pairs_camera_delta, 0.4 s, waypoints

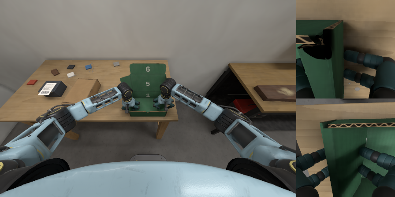R 104 58 702, 0 56 83, -100 -1 0, 41, tips 19 -29 113, 19 29 113, -19 30 114, -19 -28 113. L -127 75 730, 1 55 83, -100 0 1, 8, tips 19 4 107, 19 -20 107, -19 -20 108, -19 3 107. Base. Head 0 56. Camera 1494, 0 -56 -83

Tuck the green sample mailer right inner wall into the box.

R: position x=+2 y=+2 z=+4 rotation rx=-0.1 ry=+0.0 rz=+0.0 grip=-3 thumb thumb_x=+0 thumb_y=+3 thumb_z=-3 index index_x=+0 index_y=+0 index_z=+0 middle middle_x=+0 middle_y=+1 middle_z=+1 ring ring_x=+0 ring_y=+2 ring_z=-3 | L: position x=+1 y=+4 z=+6 rotation rx=-0.2 ry=-0.6 rz=+0.4 grip=-1 thumb thumb_x=+0 thumb_y=+0 thumb_z=+0 index index_x=+0 index_y=+0 index_z=+0 middle middle_x=+0 middle_y=+1 middle_z=+0 ring ring_x=+0 ring_y=-1 ring_z=-1 | base forward=+0 left=+0 turn_left=+0.0 | head pan=-0.1 tilt=-0.2
